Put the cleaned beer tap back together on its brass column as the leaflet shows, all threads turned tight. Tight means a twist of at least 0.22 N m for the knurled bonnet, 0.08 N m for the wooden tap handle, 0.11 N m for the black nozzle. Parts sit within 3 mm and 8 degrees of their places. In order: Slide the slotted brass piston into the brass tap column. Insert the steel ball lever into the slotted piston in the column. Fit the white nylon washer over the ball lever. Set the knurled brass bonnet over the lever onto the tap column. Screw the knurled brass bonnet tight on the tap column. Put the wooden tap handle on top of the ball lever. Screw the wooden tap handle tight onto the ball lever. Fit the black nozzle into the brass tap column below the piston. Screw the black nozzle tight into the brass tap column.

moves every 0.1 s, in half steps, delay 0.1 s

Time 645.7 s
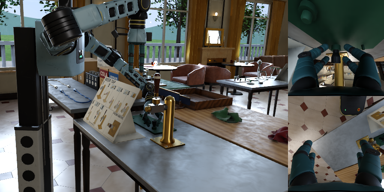C513 R493536512500600500497500600112t519434631i519566631m481566631r481434631e439505462 L517631640515573434597500522036t519526631i519474631m481474631r481526631e450545695

Lt500495500i500505500m500505500r500495500
hold
Lt500495500i500505500m500505500r500495500
Lt500495500i500505500m500505500r500495500
Lt500495500i500505500m500505500r500495500
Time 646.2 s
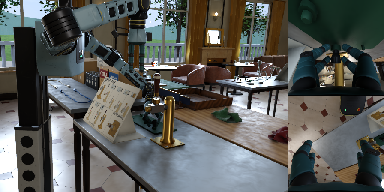C513 R493536512500600500497500600112t519434631i519566631m481566631r481434631e439505462 L517631640515573434597500522025t519520631i519480631m481480631r481520631e450545695

Lt500495500i500505500m500505500r500495500
Lt500495500i500505500m500501500r500499500
Lt500495500i500505500
Lt500495500i500505500
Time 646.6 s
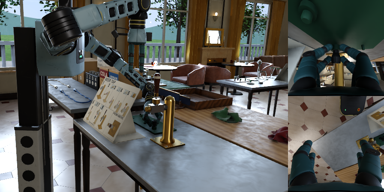C513 R493536512500600500497500600112t519434631i519566631m481566631r481434631e439505462 L517631640515573434597500522013t519514631i519485631m481481632r481519632e450545695

Lt500495500i500505500
Lt500495500i500505500
Lt500495500i500505500
Lt500495500i500505500
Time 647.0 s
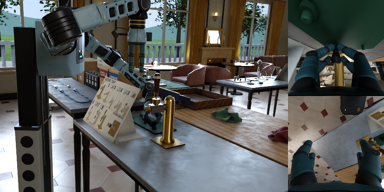C513 R493536512500600500497500600112t519434631i519566631m481566631r481434631e439505462 L517631640515573434597500522001t519508631i519491631m481481632r481519632e450545695

Lt500497500i500503500m500502499r500498499
Lt500498499i500504498m500507498r500493498
Lt500497498i500507496m500510497r500490497
Lt500497497m500510497
Lt500497499i500504498m500507498r500493498
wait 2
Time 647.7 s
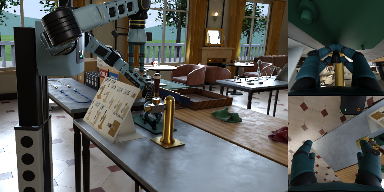C513 R493536512500600500497500600112t519434631i519566631m481566631r481434631e439505462 L517631640515573434597500522000t519506631i519493630m481482631r481518631e450545695

hold
L498476499
L498454501t500498499
L497434505
L495424514
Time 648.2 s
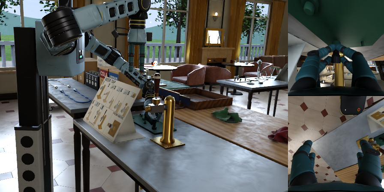C513 R493536512500600500497500600112t519434631i519566631m481566631r481434631e439505462 L517624640516573434597500523000t519506631i519493630m481482631r481518631e448542697

L490410532
L484396550
L480384565
L478376572496502501500
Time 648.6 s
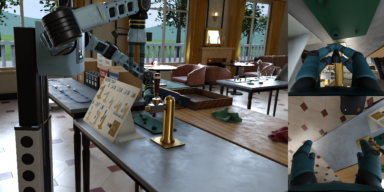C513 R493536512500600500497500600112t519434631i519566631m481566631r481434631e439505462 L515610647516573434597499523000t519506631i519493630m481482631r481518631e442533704

L477372575t500498499
L477370577
L479368576
L479368576
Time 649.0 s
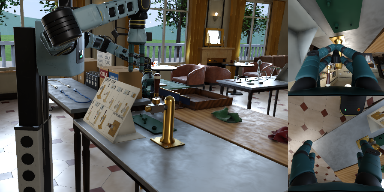C513 R493536512500600500497500600112t519434631i519566631m481566631r481434631e440505462 L512589659516573433597500523000t519506631i519493630m481482631r481518631e431524710

L477368577498502501500
L477370575i500503498
L479372574496502499500
L479380570t500499499
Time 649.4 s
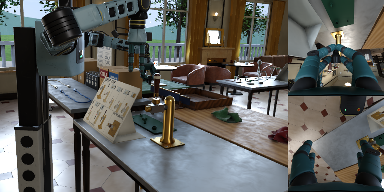C513 R493536512500600500497500600112t519434631i519566631m481566631r481434631e440505462 L508567672516572433597499522000t519506631i519493630m481482631r481518631e423519712

L483400559
L487424543
L490454525t500498499
L495476512
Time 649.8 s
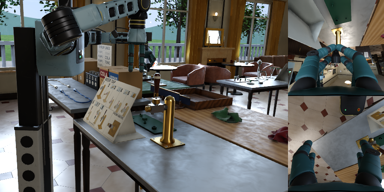C513 R493536512500600500497500600112t519434631i519566631m481566631r481434631e440505462 L506554680516571432598499522000t519507630i519493630m481482631r481518631e421517712

L497490503
hold
hold
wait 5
Li500504499 B499498500
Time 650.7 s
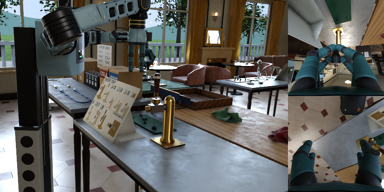C513 R493536512500600500497500600112t519434631i519566631m481566631r481434631e440505462 L506553680515571432598500522000t519506630i519493630m481482631r481518631e421517712

B498492499
B496484499
B494475498
B491468497
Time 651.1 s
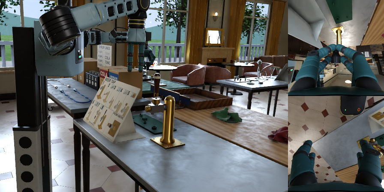C513 R491536507500600500497500600112t519434631i519566631m481566631r481434631e438505456 L505553675515571431598500521000t519506630i519493630m481482631r481518631e420517706

B489460496
B487453496
B486447495
B484443495
